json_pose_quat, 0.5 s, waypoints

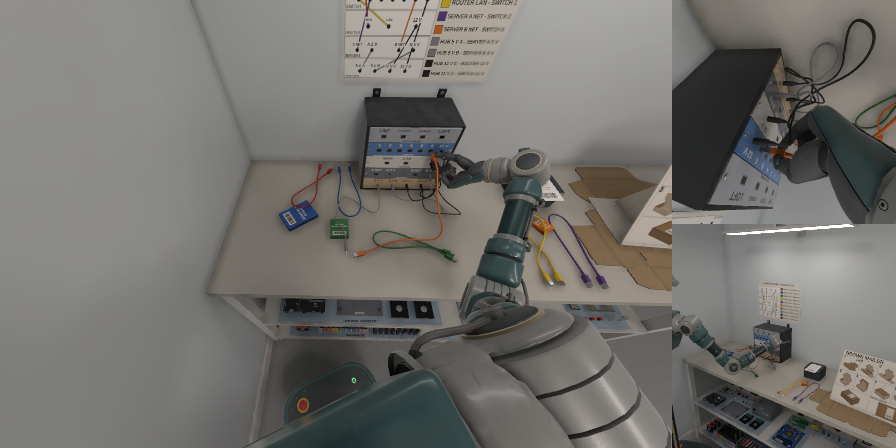R 522 -512 176, 91 40 10, 4 14 -99, 0, tips 16 38 123, 16 58 124, 7 45 62, -10 43 56, -22 42 51. Base. Camera 119 -33 633, 53 -21 -82, -37 -93 0
{"arm": {"position": [0.522, -0.512, 0.176], "rotation": [0.642, -0.541, 0.399, -0.368], "gripper": 0.000, "thumb": [0.016, 0.038, 0.123], "index": [0.016, 0.058, 0.124], "middle": [0.007, 0.045, 0.062], "ring": [-0.010, 0.043, 0.056], "little": [-0.022, 0.042, 0.051]}, "base": [0.000, 0.000, 0.000]}

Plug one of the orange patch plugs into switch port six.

{"arm": {"position": [0.531, -0.515, 0.177], "rotation": [0.643, -0.543, 0.404, -0.358], "thumb": [0.016, 0.049, 0.119], "index": [0.018, 0.046, 0.120]}}
